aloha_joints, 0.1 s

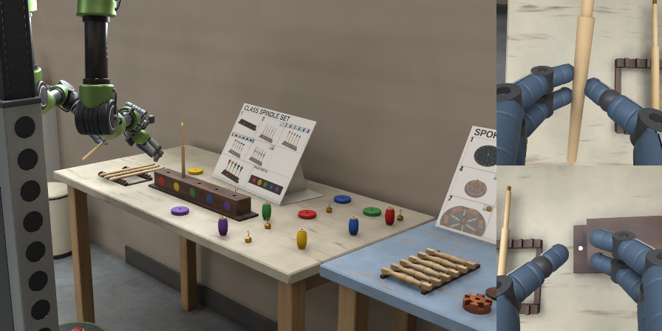R joints -37 -17 102 26 -34 98, 435 20 119, 63 4 -78, 0 -100 -5, 18, tips 0 -18 145, 12 17 146, -12 16 146. L joints 41 -4 92 50 -103 36, 452 356 112, 50 -12 -86, -14 -99 5, 7, tips 0 12 145, 12 -12 147, -12 -12 147. Torso joints 741. Base. Camera -1058 -1914 740, 69 68 -26, 70 -71 0
[0.712, -0.066, 1.611, 0.870, -1.805, 0.628, 0.06, 0.000, 0.012, 0.145, 0.012, -0.012, 0.147, -0.012, -0.012, 0.147, -0.645, -0.289, 1.782, 0.459, -0.588, 1.718, 0.14, 0.000, -0.018, 0.145, 0.012, 0.017, 0.146, -0.012, 0.016, 0.146, 0.741, 0.000, 0.000, 0.000]

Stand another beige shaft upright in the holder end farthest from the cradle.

[0.712, -0.066, 1.611, 0.870, -1.805, 0.628, 0.00, 0.000, 0.004, 0.142, 0.012, -0.004, 0.144, -0.012, -0.004, 0.144, -0.661, -0.128, 1.705, 0.426, -0.809, 1.930, 0.14, 0.000, -0.019, 0.146, 0.012, 0.017, 0.146, -0.012, 0.017, 0.146, 0.741, 0.000, 0.000, 0.000]
